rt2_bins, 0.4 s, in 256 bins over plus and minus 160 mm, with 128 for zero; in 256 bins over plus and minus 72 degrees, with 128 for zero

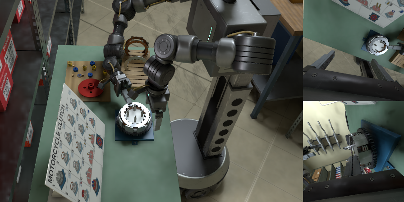R 477 153 91, -22 95 -20, 4 -19 -98, 1. L 448 390 293, 0 0 -100, 0 -100 0, 110. Camera 695 1061 1151, -22 -63 -74, -97 23 9

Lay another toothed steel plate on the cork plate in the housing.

0 128 128 125 128 128 128 254 128 128 128 128 128 128 0
